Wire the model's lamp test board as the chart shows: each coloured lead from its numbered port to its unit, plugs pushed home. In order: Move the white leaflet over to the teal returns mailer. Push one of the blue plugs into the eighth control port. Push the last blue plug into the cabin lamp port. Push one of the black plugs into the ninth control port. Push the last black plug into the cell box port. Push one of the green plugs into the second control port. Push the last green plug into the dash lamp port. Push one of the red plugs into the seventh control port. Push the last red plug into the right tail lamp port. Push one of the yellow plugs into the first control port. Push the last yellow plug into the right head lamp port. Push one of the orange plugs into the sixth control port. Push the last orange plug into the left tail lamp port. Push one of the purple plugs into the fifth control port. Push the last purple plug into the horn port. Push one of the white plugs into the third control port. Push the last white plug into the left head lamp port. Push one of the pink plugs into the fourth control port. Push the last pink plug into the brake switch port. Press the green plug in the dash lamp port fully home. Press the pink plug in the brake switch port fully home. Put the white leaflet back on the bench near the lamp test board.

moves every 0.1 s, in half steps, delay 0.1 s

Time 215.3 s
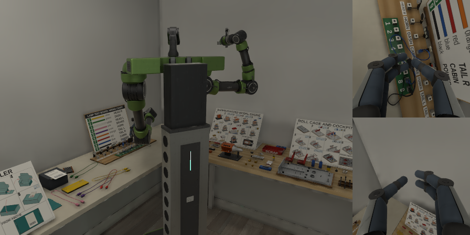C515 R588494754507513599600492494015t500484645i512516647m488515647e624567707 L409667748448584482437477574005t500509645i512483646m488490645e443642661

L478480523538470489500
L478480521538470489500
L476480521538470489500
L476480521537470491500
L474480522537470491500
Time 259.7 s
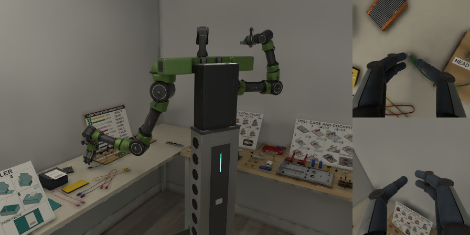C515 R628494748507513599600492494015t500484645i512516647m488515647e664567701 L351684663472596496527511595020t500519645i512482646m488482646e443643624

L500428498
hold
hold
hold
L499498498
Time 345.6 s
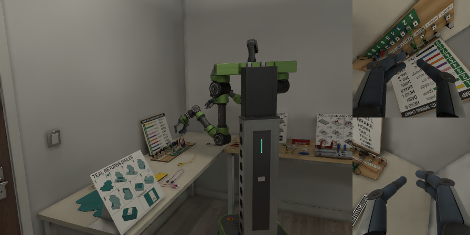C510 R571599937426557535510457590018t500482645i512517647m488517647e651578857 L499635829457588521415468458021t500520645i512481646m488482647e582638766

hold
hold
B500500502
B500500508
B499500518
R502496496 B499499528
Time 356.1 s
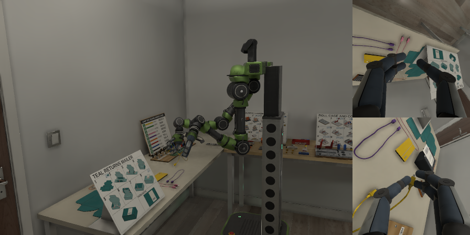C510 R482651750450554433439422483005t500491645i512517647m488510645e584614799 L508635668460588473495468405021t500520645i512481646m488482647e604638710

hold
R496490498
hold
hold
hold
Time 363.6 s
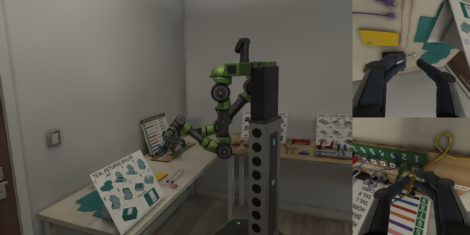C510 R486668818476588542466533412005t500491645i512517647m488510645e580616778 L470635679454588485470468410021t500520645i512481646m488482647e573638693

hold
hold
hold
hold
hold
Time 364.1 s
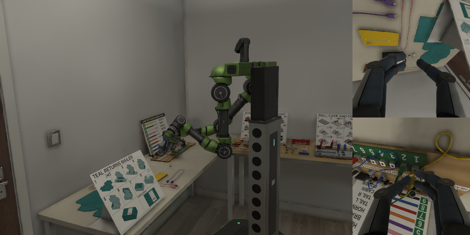C510 R486669818476588542466533412005t500491645i512517647m488510645e580616778 L470635679454588485470468410021t500520645i512481646m488482647e573638693

R508504501
R514508504
R514514504
R510514502501500503500
R504512500
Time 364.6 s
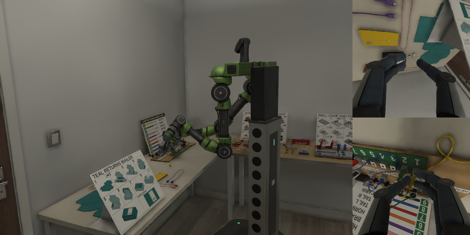C510 R488670818476588542466533412005t500491645i512517647m488510645e581617778 L470635679454588485470468410021t500520645i512481646m488482647e573638693

R502508501
R493504501500500500500
R486500503
R480498501
R482500501
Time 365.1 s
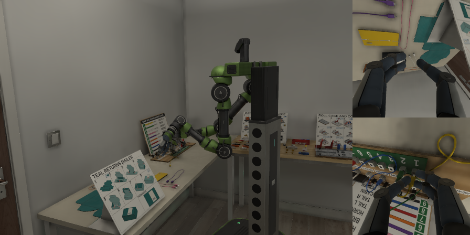C510 R486672818475587542466533412005t500491645i512517647m488510645e580616778 L470635679454588485470468410021t500520645i512481646m488482647e573638693

R484504502
R487510501
R487512501
R487508501
R491496501
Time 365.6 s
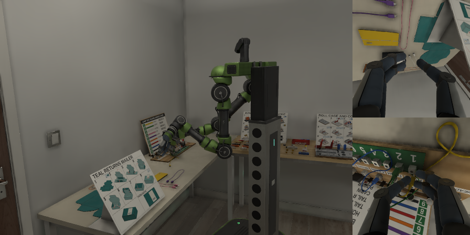C510 R483673819475587542466533412005t500491646i512517647m488510645e575612778 L470635679454588485470468410021t500520645i512481646m488482647e573638693

R498484499
R511482500
R522488498
R531494498
R533498499
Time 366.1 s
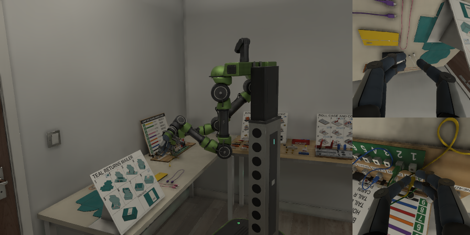C510 R483672818475587542466533412005t500491646i512517647m488510645e576612778 L470635679454588485470468410021t500520645i512481646m488482647e573638693

R527500498
hold
R506502500
R504506502
R504508502
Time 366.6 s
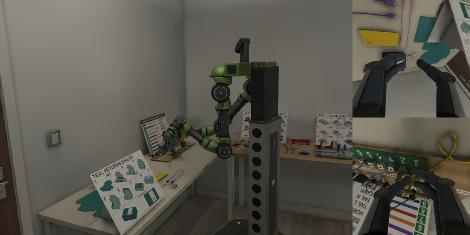C510 R487672818475587542466533412005t500491646i512517647m488510645e580616778 L470635679454588485470468410021t500520645i512481646m488482647e573638693

R504510502
hold
hold
R504506502
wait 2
R505510504
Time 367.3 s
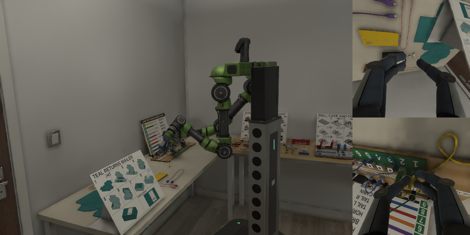C510 R487673818475587542466533412005t500491645i512517647m488510645e580616778 L470635679454588485470468410021t500520645i512481646m488482647e573638693

R505514504
R506516502
R506514500
R505514498
R503514499
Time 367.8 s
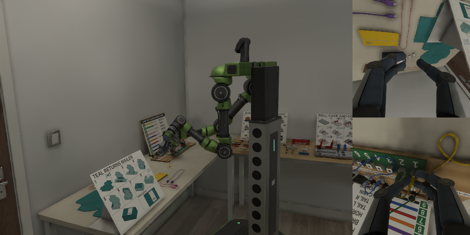C510 R487673818474587542466533412005t500491646i512517647m488510645e580616778 L470635679454588485470468410021t500520645i512481646m488482647e573638693

R500514500
R500512504
R501512507
R501508507
R504508506
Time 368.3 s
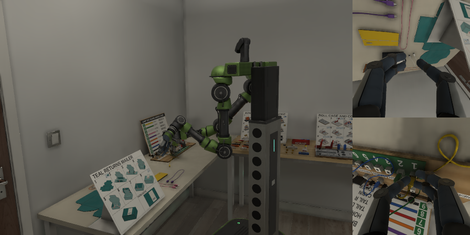C510 R487675818475587542466533412006t500491646i512517647m488509644e579615778 L470635679454588485470468410021t500520645i512481646m488482647e573638693

R505510504
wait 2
R504502502
R502496501
hold
R502496501
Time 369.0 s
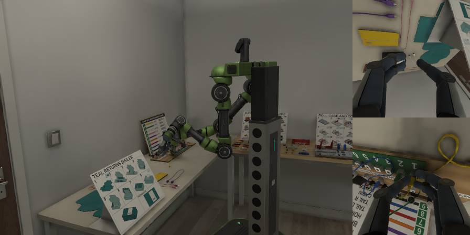C510 R487675818475587542466533412006t500491646i512517647m488509644e580615778 L470635679454588485470468410021t500520645i512481646m488482647e573638693

hold
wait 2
Rt500506498m500490496 Lt500498500i500501500m500502500
Rt500500499m500499500 Lt500495498i500503499m500505498
Rt500498500i500502500m500501500 Lt500498500i500501500m500502500
Rt500497500i500503500m500503500 Lt500500501i500501500m500499500
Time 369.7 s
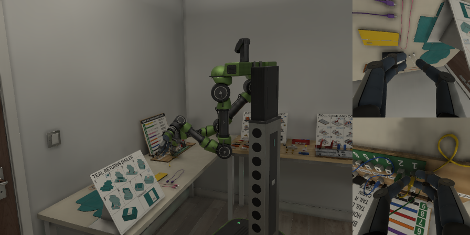C510 R487674818475587542466533412007t500489646i512517647m488510645e580615778 L470635679454588485470468410016t500517645i512482646m488484646e573638693

Lt500502501m500498501
Ri500499500
Ri500496500m500501500
hold
Rt500496500
Rm500501501
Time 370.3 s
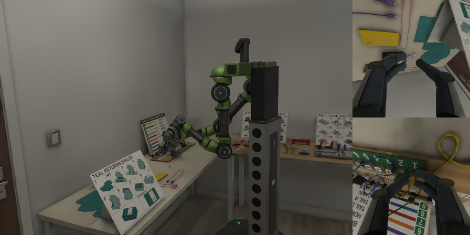C510 R486674818475587542466533412011t500487646i512516647m488513645e579615778 L470635679454588485470468410018t500519645i512483646m488483647e573638693

R503494499
R504486495m500502501
R508474492
R512458488
R514436482
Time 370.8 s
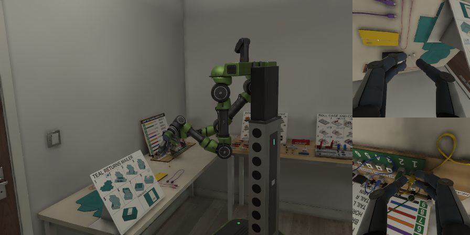C510 R487672818475587542466533412015t500483646i512516647m488515646e580616778 L470635679454588485470468410018t500519645i512483646m488483647e573638693

R517410475
R531402483492496499500 L500514511498506495500
R554410501478490495500 L495542528493514484500
R582428521468484493500 L492566546488524476500
R605442533465476490500 L488576560485530468500
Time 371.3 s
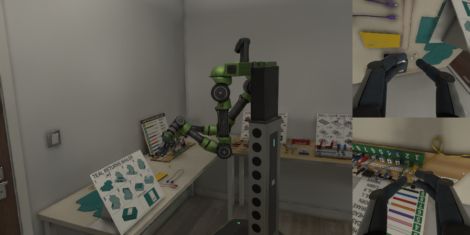C510 R492656815475590536469528409015t500483646i512516647m488515646e586620777 L469639681458589485465468412019t500519645i512483646m488483647e573638693

R624456534468474489500 L488574564483532467500
R636470532471472486500 L487564564483534467500
R645484527476474486500 L487552562482534471500
R648498524481478483500 L488540560481534473500
R648510518483480482500 L487530562480532475500
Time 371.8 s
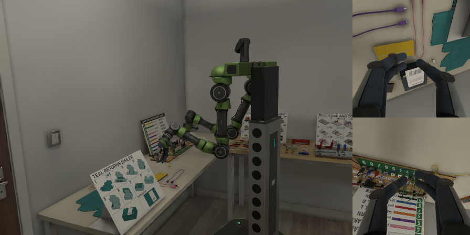C510 R517650821479597512487510401015t500483646i512516647m488515646e603630783 L467652693474595481440469426019t500519645i512483646m488483647e569638694

R647520515487484479500 L487522562480532475500
R646530508488488478500 L484514565482530475500
R643536505488492476500 L486506566483530478500
R641544500489496474500 L485500567483530478500
R639548495490498472500 L488496571482532480500
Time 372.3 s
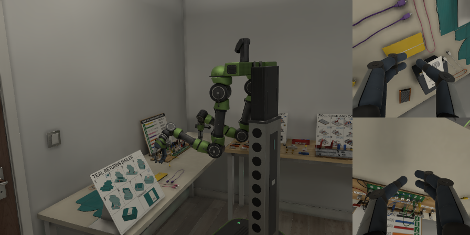C510 R545655823492600502497502400015t500483646i512516647m488515646e622636783 L464656705486595473421473445019t500519645i512483646m488483647e561638697

R638554490489500469500 L488494575482532480500
R636558485489502469500 L489490578482532480500
R633562481490504468500 L492488583482532480500
R629566475490506466500 L496486587482532480500
R626570472491508464500 L501486591484532481500
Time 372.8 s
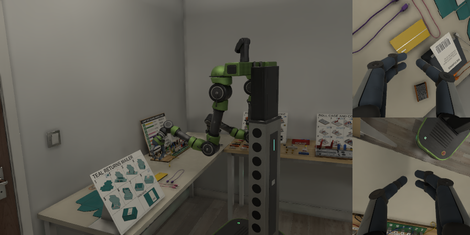C510 R572666821512599495496495400015t500483646i512516647m488515646e640638778 L461655720493593463408479466019t500519645i512483646m488483647e552636704

R623574469494510463500 L506486596484532481500
R620578465496510464500 L510488602482534480500
R617584462498508462500 L515490606481534479500
R611590462501506461500 L522494609479536478500
R602598462505502461500 L530498610479536476500
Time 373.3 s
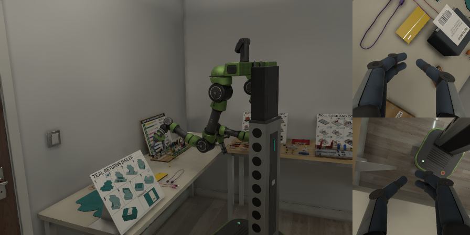C510 R596681815535593490488494401015t500483646i512516647m488515646e654637773 L463653739496588453401490490019t500519645i512483646m488483647e545633713

R592608467508496464500 L537506609478536476500
R580618468513488469500 L542512604476536475500
R563628472515480474500 L545520594472534473500
R547636476517472481500 L546526582471532475500
R530640475515464489500 L542532565469528476500
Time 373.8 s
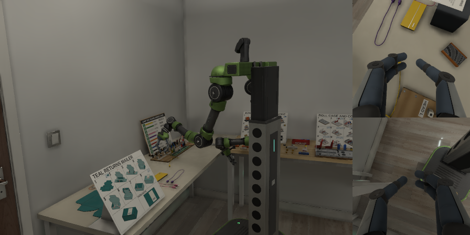C510 R613703809556583499494503400015t500483646i512516647m488515646e662635772 L469655760497580439401507514019t500519645i512483646m488483647e542629725

R514644476512458496500 L538534548468526478500
R505644472507454503500 L531536530470522479500
R499644467501452507500 L524534516469520481500
R497640460495450511500 L517532505470516483500
R496638453490452513500 L510530498470514483500
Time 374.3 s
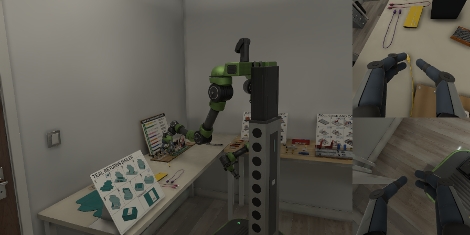C510 R615731804555581521523510403015t500483646i512516647m488515646e659636778 L476661768497565424407526526019t500519645i512483646m488483647e542625733

R503634445483452515500 L503528488469512485500
R508628438477456514500 L497526481469512485500
R514604445476464512500 L499532471475510487500
R512566462 L505548463
L511552463493502497500
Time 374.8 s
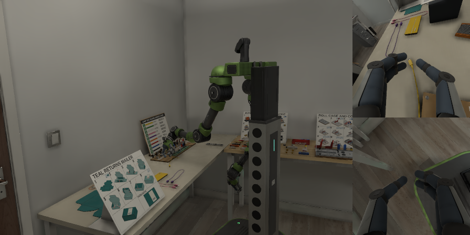C510 R616756794541587527551503414015t500483646i512516647m488515646e649638780 L476667765496549413413541527019t500519645i512483646m488483647e541623737

L509538473
L505518487
hold
hold
hold
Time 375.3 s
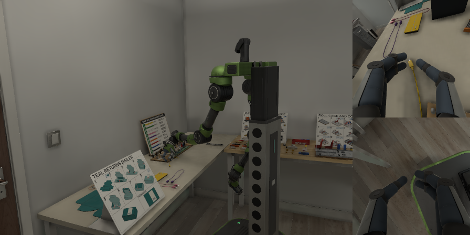C510 R616759793539589525552501415015t500483646i512516647m488515646e648638780 L477673761496547412413542526019t500519645i512483646m488483647e542624735

hold
hold
hold
R500500500500498500500
L499500497
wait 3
L504514491
L508530482
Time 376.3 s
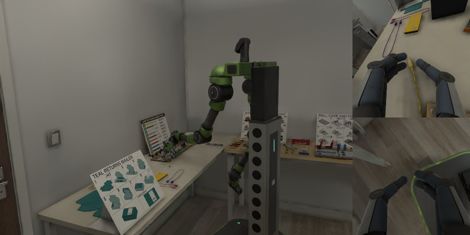C510 R616759793539589525553501415015t500483646i512516647m488515646e648638780 L477673761496547412413542526019t500519645i512483646m488483647e542624734

L511538472
L512532470
L509524478
L506518485
L503516493
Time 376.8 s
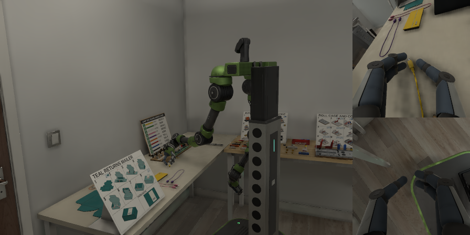C510 R616759793539589525553501415015t500483646i512516647m488515646e648638780 L479679757496547412413542526019t500519645i512483646m488483647e543626731

L502512496
L501508498
R499500497 L503506499
hold
hold
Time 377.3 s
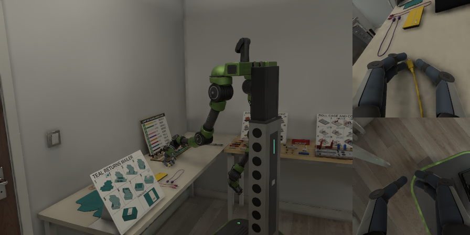C510 R616759793539589525553501415015t500483646i512516647m488515646e648638780 L479681756496547412413542526017t500517645i512483646m488483647e543626731

R500500500 Lt500503501
hold
Lt500501501m500509500
Lt500491500m500519492
Lt500481496
Lm500513493
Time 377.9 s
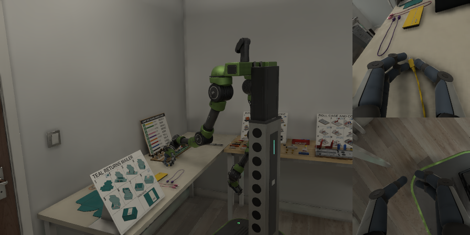C510 R616759793539589525553501415015t500483646i512516647m488515646e648638780 L479681756496547412413542526008t500513645i512483646m488492645e543626731

Lm500519490
Lt500489495m500520489
hold
hold
Lm500520490
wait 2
L501484498
L501466498
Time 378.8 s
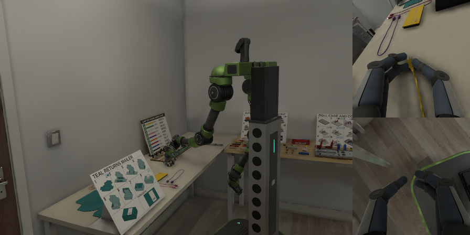C510 R616759793539589525553501415015t500483646i512516647m488515646e648638780 L479681756496547412413542526006t500509645i512483646m488490645e544627731

L501438498
L500420500502498501500
L500428506510490506500
L496450514518484514500
L495472522527478520500
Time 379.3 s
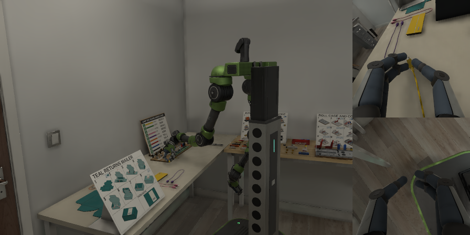C510 R616759793539589525553501415015t500483646i512516647m488515646e648638780 L479671756497549413413541526006t500509645i512483646m488490645e545628730

L493482527531476524500
L493486534532474526500
L490486539534474527500
L489484543532476526500
L489484547534476527500
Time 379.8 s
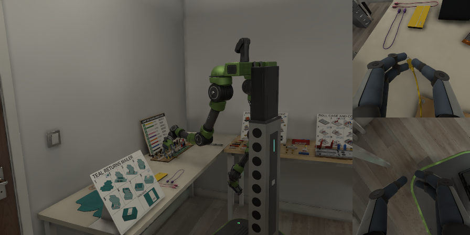C510 R616759793539589525553501415015t500483646i512516647m488515646e648638780 L478667762501565424404522518006t500509645i512483646m488490645e543627731

L488484551534478527500
L487486553534476527500
L486486555534476527500
L487484557534476527500
L487484557534478527500
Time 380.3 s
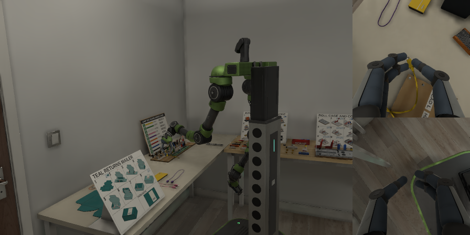C510 R616759793539589525553501415015t500483646i512516647m488515646e648638780 L475665773498580441400501504006t500509645i512483646m488490645e542625734

L487486557534478527500
L487486557534478527500
L486486559534476527500
L487486557534476527500
L485486557534476527500
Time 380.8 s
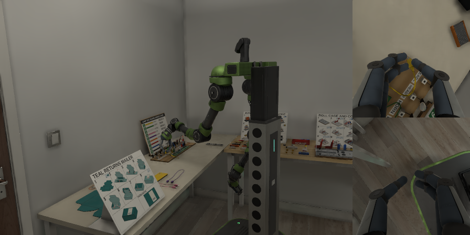C510 R616759793539589525553501415015t500483646i512516647m488515646e648638780 L472662785490591460402484487006t500509645i512483646m488490645e541623737

L486486555534476527500
L486486555534476527500
L489488554535476525500
L488488551535476525500
L486488548535476525500
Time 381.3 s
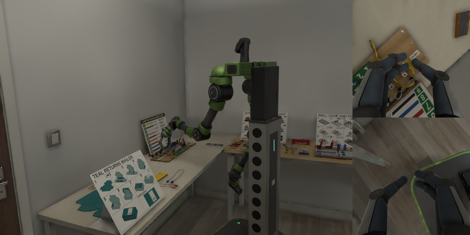C510 R616759793539589525553501415015t500483646i512516647m488515646e648638780 L468660797478595478410472466006t500509645i512483646m488490645e541621741

L487488547534476527500
L489490547534476527500
L490492546534478527500
L491492544534478527500
L491498537533478525500
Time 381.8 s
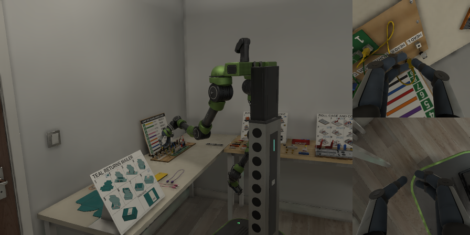C510 R616759793539589525553501415015t500483646i512516647m488515646e648638780 L465658807463593496423467445006t500509645i512483646m488490645e541619744

L496522526525484519500
L498550514
L500564504
L500558500
L501538498
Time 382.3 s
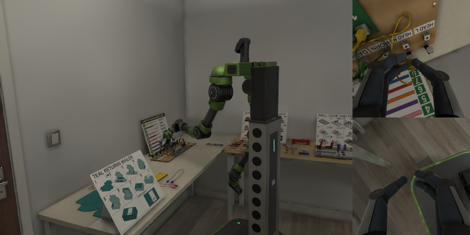C510 R616759793539589525553501415015t500483646i512516647m488515646e648638780 L464664812452588505433467433006t500509645i512483646m488490645e542619745

hold
hold
hold
hold
L503504493
L505508487
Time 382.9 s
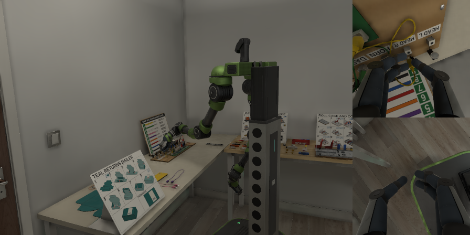C510 R616759793539589525553501415015t500483646i512516647m488515646e648638780 L464669812452588505433467433006t500509645i512483646m488490645e542618745

L505512487499500502500
L505514489
L502514494
hold
L493504501
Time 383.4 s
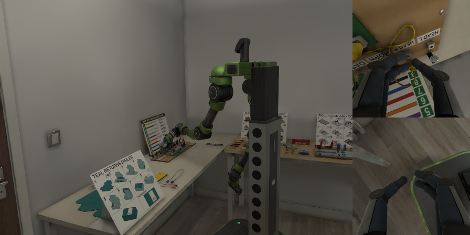C510 R616759793539589525553501415015t500483646i512516647m488515646e648638780 L464671811451587505433467433006t500509645i512483646m488490645e543620744

L485500505
L480500507
L482500508
L484502508
L487504505
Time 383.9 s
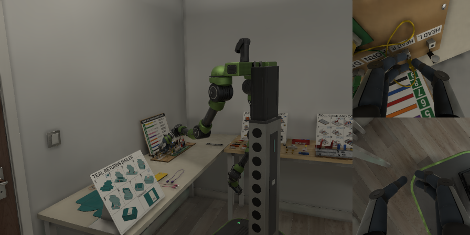C510 R616759793539589525553501415015t500483646i512516647m488515646e648638780 L462672812451587505433467433005t500509645i512483646m488491644e541618745

L490500502
L497492501
L512492492
L525494487
L526498485
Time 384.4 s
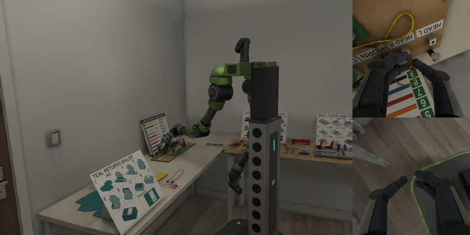C510 R616759793539589525553501415015t500483646i512516647m488515646e648638780 L460672813451587505433467433006t500510645i512483646m488491644e540616747

L517500490
L509504495
L503506499
L501508498
L501510498
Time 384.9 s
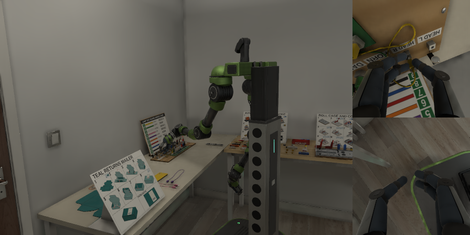C510 R616759793539589525553501415015t500483646i512516647m488515646e648638780 L464672811451587505433467433006t500510645i512483646m488491644e542619744

L500510496
hold
hold
hold
L499512493
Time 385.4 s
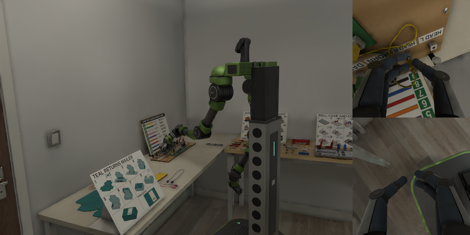C510 R616759793539589525553501415015t500483646i512516647m488515646e648638780 L464673812451587505433467433006t500510645i512483646m488491644e542619744

L497516492
L499516493
L500516494
L502514496
L501514498
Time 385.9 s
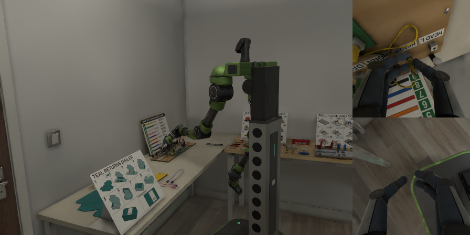C510 R616759793539589525553501415015t500483646i512516647m488515646e648638780 L464673812451587506433467433006t500510645i512483646m488491644e542619744

L498514499
L496514498
L494508498
L493508495
L496510494
